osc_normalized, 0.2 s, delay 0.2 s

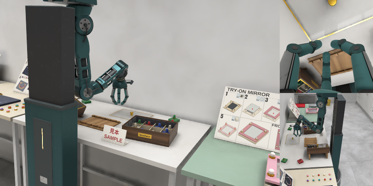R 376 -65 100, 0 -1 -100, -81 -59 0, 24, tips 0 -20 153, 17 10 152, -17 10 152. Base. Camera -971 -890 538, 87 44 -23, 46 -88 6

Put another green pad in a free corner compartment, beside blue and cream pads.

[0.102, 0.265, -0.016, 0.004, 0.001, 0.215, 0.69, 0.000, 0.000, 0.000, 0.000, 0.000, 0.000, 0.000, 0.000, 0.000, 0.000, 0.000, 0.000]
